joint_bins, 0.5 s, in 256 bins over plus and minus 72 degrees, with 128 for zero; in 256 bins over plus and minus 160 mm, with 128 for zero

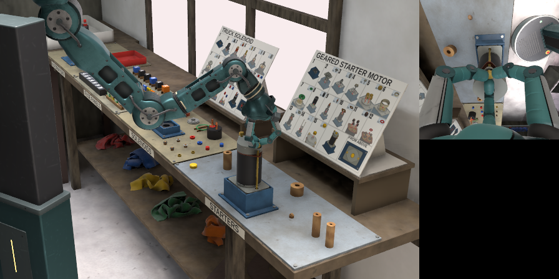R joints 50 32 89 -8 -82 -169, 406 -410 212, 1 -1 -100, -47 88 -1, 9, tips 0 -10 134, 12 7 139, -12 7 137. Torso joints 828. Base. Camera -1070 -1146 951, 78 48 -40, 52 -85 0

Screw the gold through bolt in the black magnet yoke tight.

118 145 95 72 94 230 12 128 126 130 127 127 127 128 128 127 128 128 128 128
